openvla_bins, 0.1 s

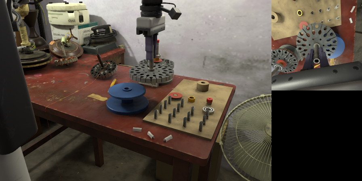R 50 -115 718, 2 91 41, -49 37 -79, 15. Base. Camera 354, -1 -91 -41

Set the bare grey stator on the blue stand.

114 131 124 128 128 128 0 128 128 128
